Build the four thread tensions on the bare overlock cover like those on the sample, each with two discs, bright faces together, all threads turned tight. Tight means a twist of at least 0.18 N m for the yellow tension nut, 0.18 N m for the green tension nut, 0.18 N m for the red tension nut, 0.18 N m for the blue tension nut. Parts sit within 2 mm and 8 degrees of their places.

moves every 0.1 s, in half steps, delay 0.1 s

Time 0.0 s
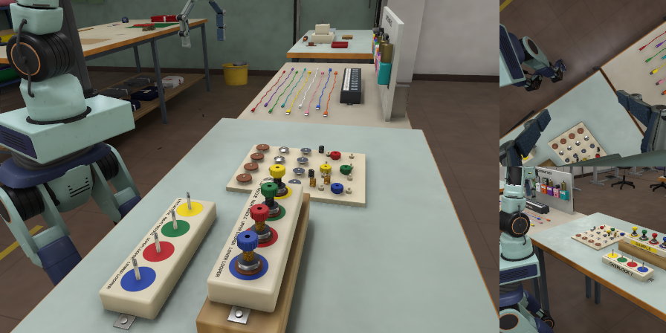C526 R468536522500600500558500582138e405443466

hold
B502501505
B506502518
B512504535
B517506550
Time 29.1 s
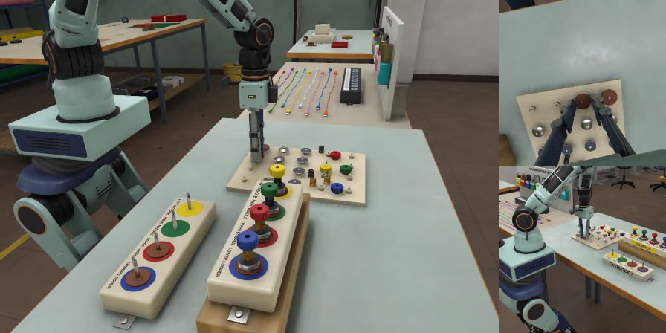C526 R503592456500600500517500599035e445469417

hold
R500500500500500500495
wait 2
R500484500
R497466496
R488456476e460480491
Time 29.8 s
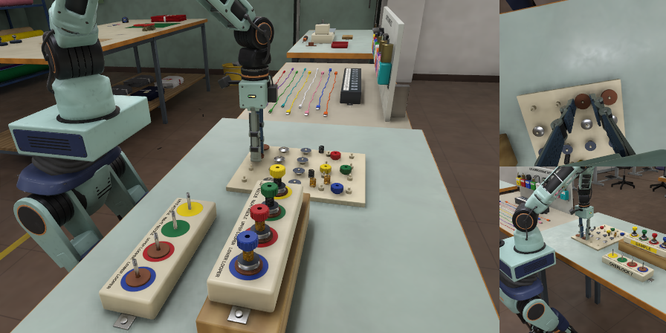C526 R503591456500600500517500599035e444468417

R477456451500502500500e442478482
R466460425e427476478
R458464410500504502500e421478478
R455470404e419484478
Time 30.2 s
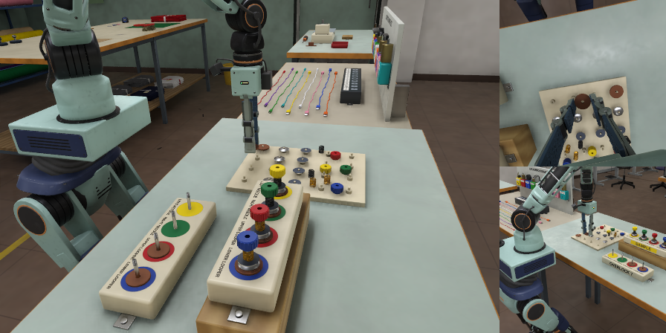C526 R499581446501600500518500598035e432463414

R454476403500502500500e424488481
R454480403498504500500e428492484
R454482403
R454484401498502502500
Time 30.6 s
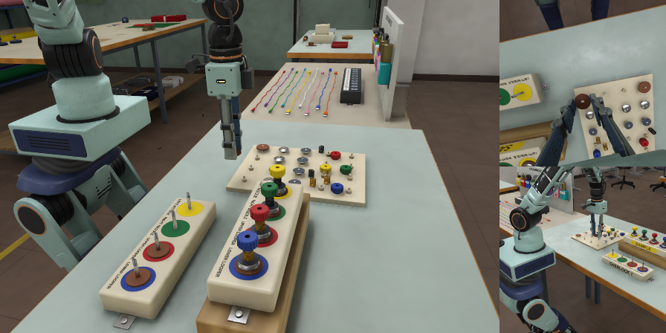C526 R490576428501600501520499598035e414460410

R452486401500504502500e441504486
R452490403e444510484
R454492403498504500500e451510484
R454496403e457512485
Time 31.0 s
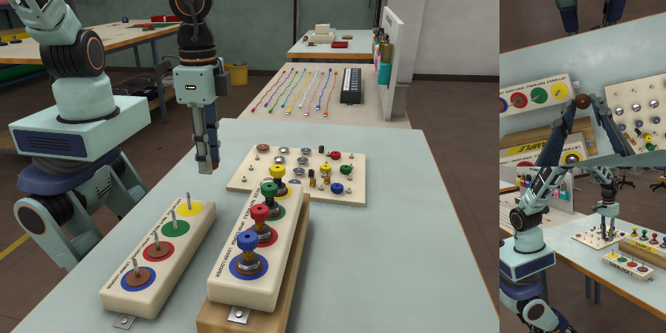C526 R479572403500600501522499597035e400461406

R455502404498502500500e462516482
R461510418498502500500e471520483
R470516434498504500500e481520483
R483522460
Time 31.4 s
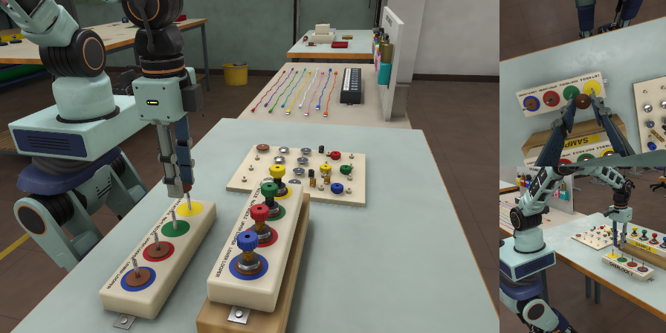C526 R469573383501600501524499597035e391465402

R493524483
R498514498
R500504502
hold
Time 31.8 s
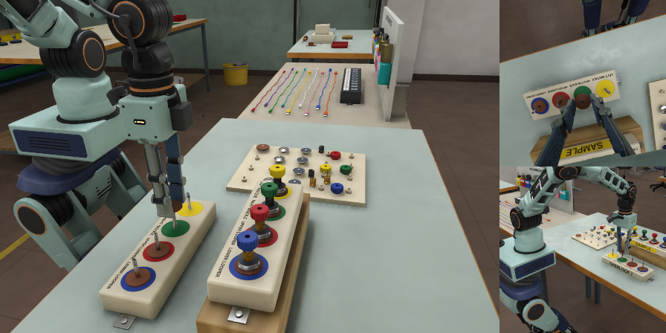C526 R467577377500600500526500597035e391467400

hold
R500500500
R500504500
R500508500
R500508500
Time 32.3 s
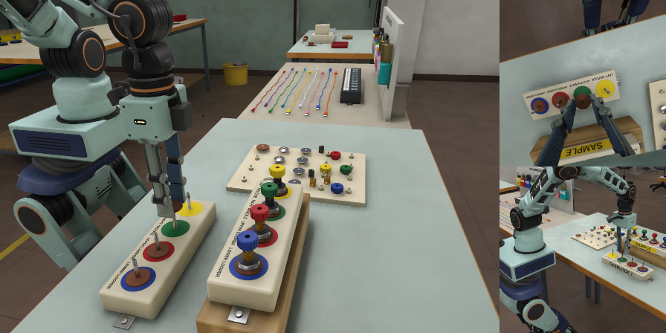C526 R467577377500600500526500597035e391468400

R500506500
R500506500
R500508500
R500508500
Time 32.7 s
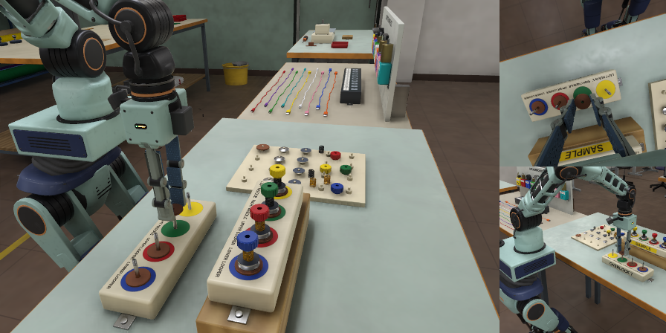C526 R467579377500600500525500597035e391468399

R500506500
R500506500
R500506500
R500508500
